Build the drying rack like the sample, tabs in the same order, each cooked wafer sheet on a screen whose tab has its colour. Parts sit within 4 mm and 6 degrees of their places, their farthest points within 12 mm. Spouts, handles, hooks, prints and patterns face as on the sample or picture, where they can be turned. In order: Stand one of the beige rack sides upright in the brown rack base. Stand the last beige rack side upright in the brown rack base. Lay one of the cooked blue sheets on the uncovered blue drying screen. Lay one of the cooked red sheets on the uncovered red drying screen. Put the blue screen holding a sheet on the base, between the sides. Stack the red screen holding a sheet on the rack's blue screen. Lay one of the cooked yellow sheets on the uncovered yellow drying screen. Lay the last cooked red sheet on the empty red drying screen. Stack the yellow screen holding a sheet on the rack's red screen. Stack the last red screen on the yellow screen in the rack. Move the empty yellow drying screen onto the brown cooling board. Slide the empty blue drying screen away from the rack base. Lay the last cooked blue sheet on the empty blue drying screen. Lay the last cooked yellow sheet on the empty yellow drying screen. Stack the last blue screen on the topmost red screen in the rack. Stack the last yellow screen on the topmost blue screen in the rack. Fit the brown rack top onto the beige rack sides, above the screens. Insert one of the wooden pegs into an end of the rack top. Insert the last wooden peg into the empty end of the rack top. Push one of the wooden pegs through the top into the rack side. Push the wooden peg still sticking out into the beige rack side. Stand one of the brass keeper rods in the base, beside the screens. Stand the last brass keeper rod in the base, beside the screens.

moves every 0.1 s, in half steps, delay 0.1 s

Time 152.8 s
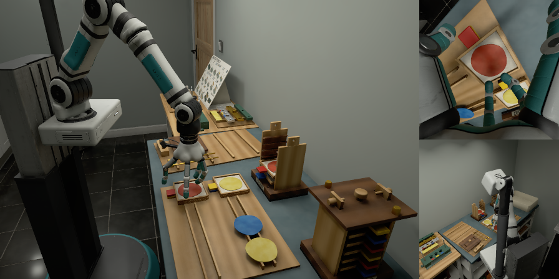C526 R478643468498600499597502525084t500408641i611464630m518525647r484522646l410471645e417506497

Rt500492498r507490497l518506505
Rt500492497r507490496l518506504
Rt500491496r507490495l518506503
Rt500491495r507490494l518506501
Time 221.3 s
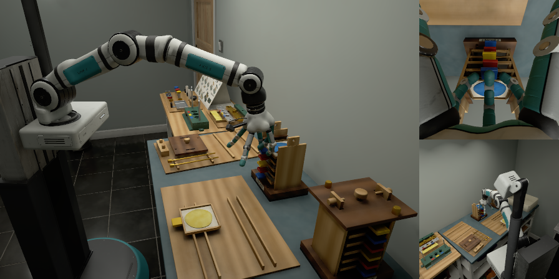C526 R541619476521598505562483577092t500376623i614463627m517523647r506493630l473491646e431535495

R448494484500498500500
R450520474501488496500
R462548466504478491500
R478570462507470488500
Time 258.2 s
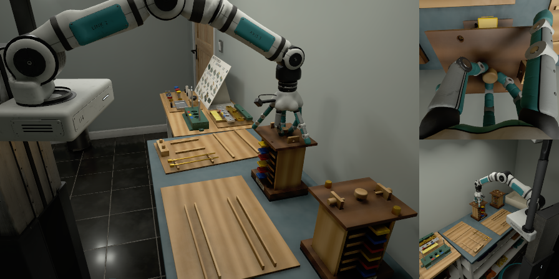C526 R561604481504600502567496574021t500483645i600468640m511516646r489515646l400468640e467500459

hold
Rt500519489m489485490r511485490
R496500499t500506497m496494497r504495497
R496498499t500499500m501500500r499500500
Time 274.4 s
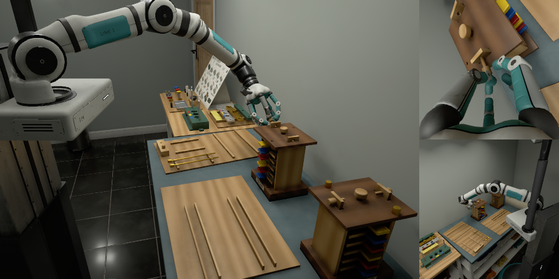C526 R554605507540570441505563577036t500510632i522494646m520528646r479528647l478493646e456511491

R474468524500500504500t500502497
R444478530502494522500
R415502525504488540500
R392522518506482556500
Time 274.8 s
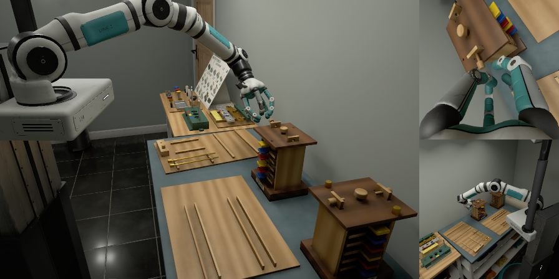C526 R545602513534574442496562578037t500511629i522494646m520528646r479528647l478493647e454507493

R377534515510478568500
R369534516518476571500
R368526520523474569500
R367518524528472566500t500499501
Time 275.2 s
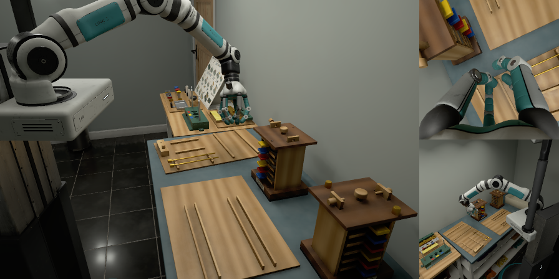C526 R522608516508587451461548578038t500512629i522494646m520528646r479528647l478493647e450498492

R365516527531472563500
R367524533537474559500t500499501
R372534537540476556500t500499501
R380546539545478550500t500499502
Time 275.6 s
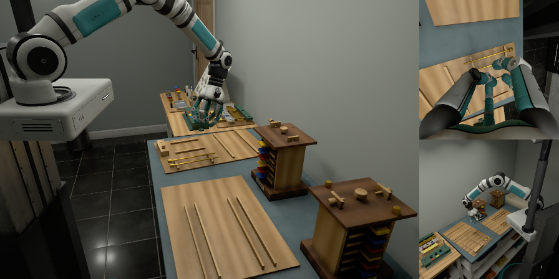C526 R490614524471591471430500571037t500511630i522494646m520528646r479528647l478493647e447491491

R384558541549480545500
R385566542553484540500t500499502
R389570543555488536500t500500501
R395570543558492529500t500501498
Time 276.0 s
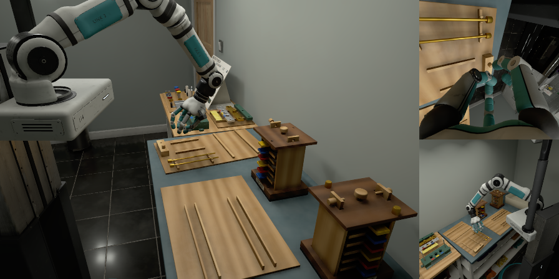C526 R464626534445584497428455553036t500509632i522494646m520528646r479528647l478493647e448495492

R406566539557496520500
R429552528545500511500
R453538516533502504500t500501499
R476520508
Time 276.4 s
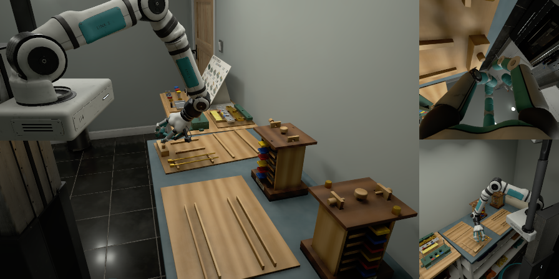C526 R447639542435572522434431530037t500511630i522494646m520528646r479528647l478493647e450503495

R491506501506502500500
hold
Rt500499500
Rt500499501
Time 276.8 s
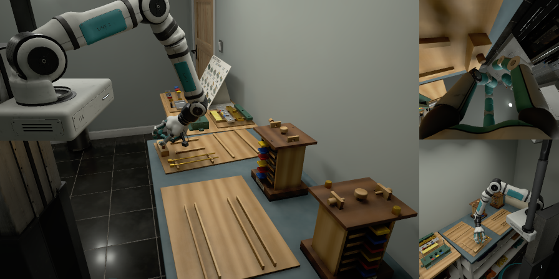C526 R445640543435571527435429527037t500511630i522494646m520528646r479528647l478493647e451505496

hold
R498498499t500499501
Rt500499502
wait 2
Rt500501498
hold
R498506499t500501497
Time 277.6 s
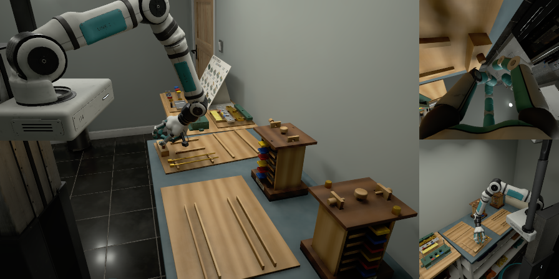C526 R445640543435571527435429527037t500510631i522494646m520528646r479528647l478493647e451505496

R499522497
R499530497
R499526497
R497516497
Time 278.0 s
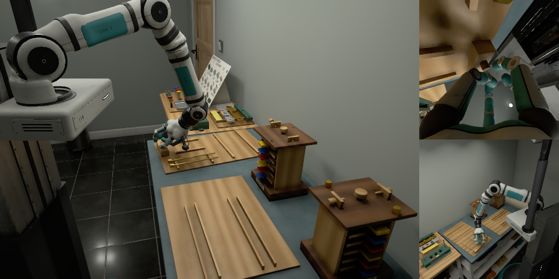C526 R445645543434571527435429527037t500511629i522494646m520528646r479528647l478493647e452509496

R497506497t500500501
hold
Rt500500501
R498498499t500500501
Rt500499502i493502500l507502500
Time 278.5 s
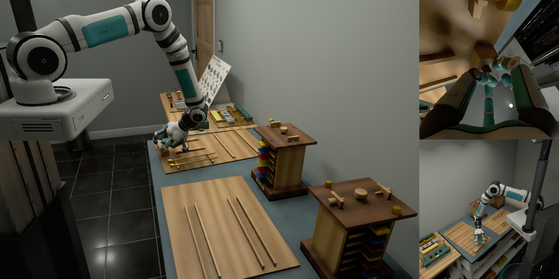C526 R445647543435571527435429527037t500511630i522494646m520528646r479528647l478493647e452511497

Rt500499502i488503495l513504494
Ri487504494l514504493
Rt500501498i487504493l514504492
Ri487503492l514503491
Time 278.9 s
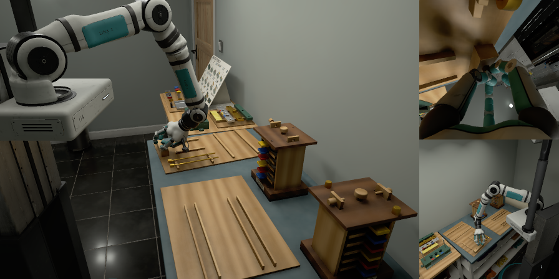C526 R445647543435571527435429527036t500510632i514496644m520528646r479528647l486497644e452511497

Ri486502491l514502491
Rl514501491
hold
Ri487501492
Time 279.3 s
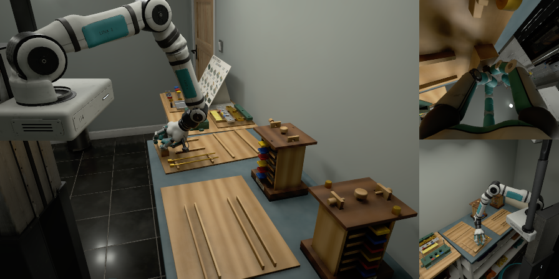C526 R445647543435571527435429527037t500511630i513498643m520528646r479528647l487498643e452511497

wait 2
R499484497
R499472497
R498464499
R500462496499502502500
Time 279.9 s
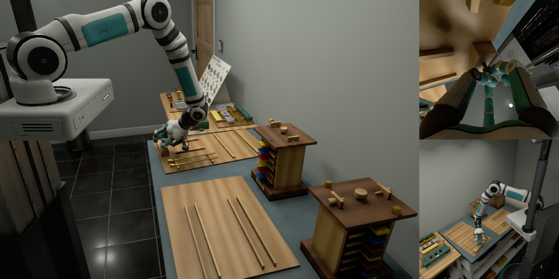C526 R445644543435571527435429527037t500511630i514498643m520528646r479528647l487498643e452508496

R510456480492516505500
R526456461482534508500
R538464440473552513500
R544474425467566519500
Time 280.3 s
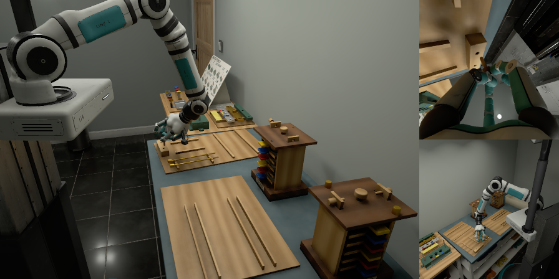C526 R448636539436571530441430540037t500511630i514498643m520528646r479528647l487498643e452500491

R545480417464572522500
R542482418465572523500
R544482425467570526500
R548480431468572528500
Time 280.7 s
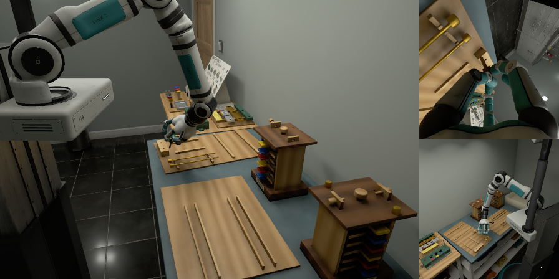C526 R457632525443571542476437574037t500511630i514498643m520528646r479528647l487498643e457493477

R557478436469572531500
R565476442471572532500
R577476446473572532500
R585474447474572533500
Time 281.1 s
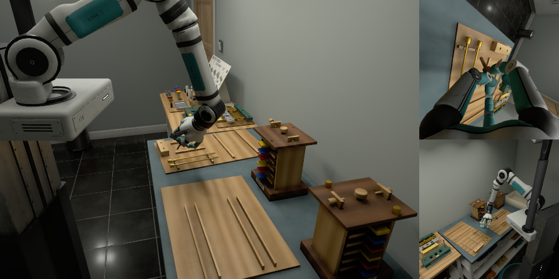C526 R472627510455571554539461583037t500511630i514498643m520528646r479528647l487498643e461489463

R588470444477572536500
R585470441481572538500
R583470434483572538500
R580468430482574540500
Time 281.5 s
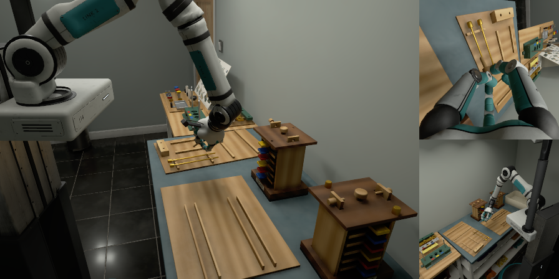C526 R491621498468571563584490554037t500511630i514498643m520528646r479528647l487498643e462487452

R578466425484574541500
R574464419489572541500
R570464413492572542500
R567462410494572543500
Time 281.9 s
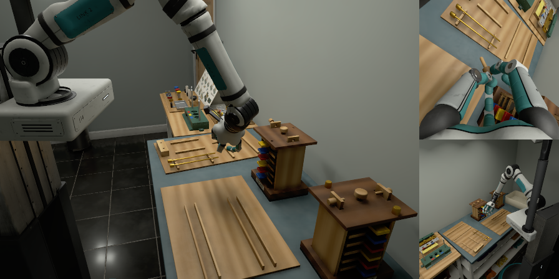C526 R509614483482571568597522502037t500511630i514498643m520528646r479528647l487498643e462486440

R564462407494572543500
R565462405497572542500
R578464408500566539500
R594468416503556536500
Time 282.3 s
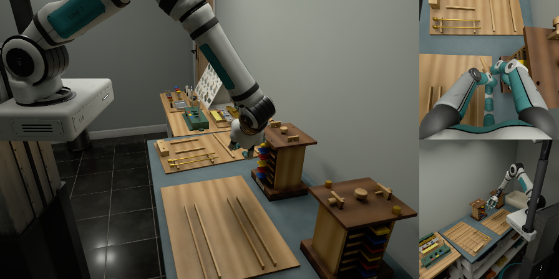C526 R523608466495571571578547458037t500511630i514498643m520528646r479528647l487498643e460485429

R605478438503540525500
R609486461503526514500
R603492484502514507500
R592496499
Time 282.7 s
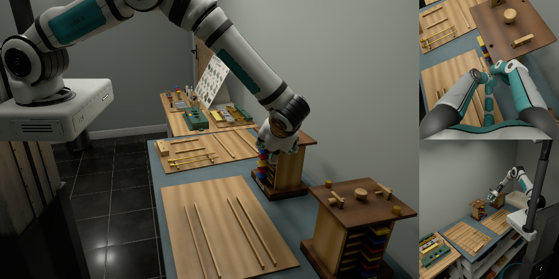C526 R547602450506569572544563436037t500511630i514498643m520528646r479528647l487498643e465495423

R578496509
R564500512499500497500
R541510516
R518522520
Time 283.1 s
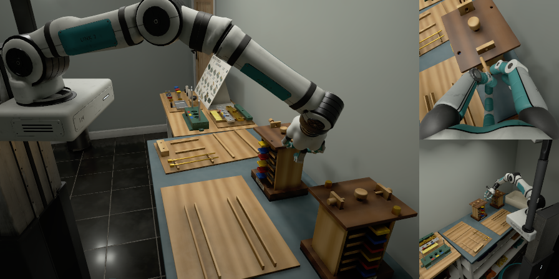C526 R564601450506570571542563435037t500511630i514498643m520528646r479528647l487498643e471512424

R503516514
R499504504
hold
hold
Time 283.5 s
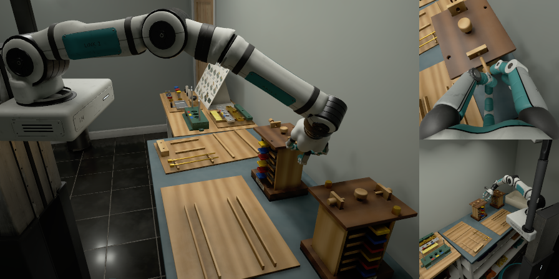C526 R568605453507570571542563435037t500511630i514498643m520528646r479528647l487498643e473517425

R496496500500502500500
R494496504499504502500
R493496508
R493498508
